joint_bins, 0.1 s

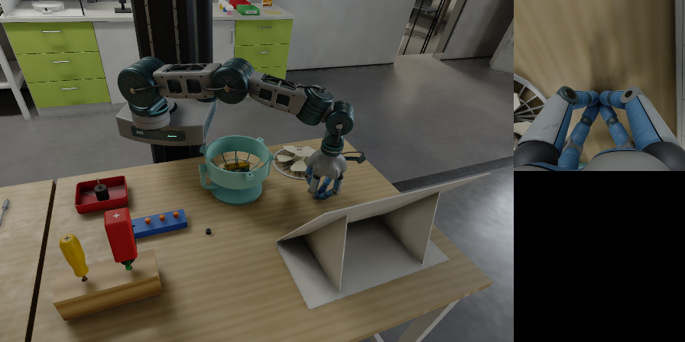R joints -17 -62 71 36 -1 73 118, 316 585 19, -1 0 -100, 79 -62 0, 8, tips 0 -13 157, 14 0 157, 0 13 157, -14 0 158. Torso joints 568. Base. Camera 1036 395 654, -78 -1 -62, -7 99 8

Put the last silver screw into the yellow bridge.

116 139 130 123 128 132 114 13 128 128 128 128 128 128 128 128 128 128 128 128 128 128 128 128
